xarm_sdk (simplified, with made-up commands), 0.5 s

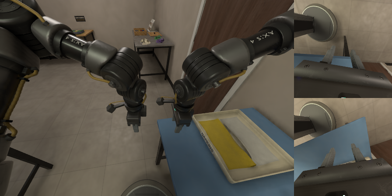R 382 -133 947, 0 0 -100, 100 0 0, 51. L 383 48 948, 0 0 -100, 100 -1 0, 48. Base. Head 0 43. Camera 134 0 1346, 73 0 -68, 0 -100 0
right.set_servo_cartesian([381.7, -132.7, 947.3, -179.9, 0.2, 89.8])
right.set_gripper_position(394)
left.set_servo_cartesian([382.6, 47.7, 948.0, -179.7, 0.2, 89.7])
left.set_gripper_position(375)
base.move(0.0, 0.0, 0.0)
head.move(0.1, 43.0)

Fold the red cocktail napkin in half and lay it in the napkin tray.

right.set_servo_cartesian([381.4, -132.7, 947.5, -180.0, 0.2, 89.8])
left.set_servo_cartesian([382.3, 47.6, 948.1, -179.8, 0.2, 89.7])
base.move(-145.1, -0.2, 0.1)
head.move(-0.1, 43.0)
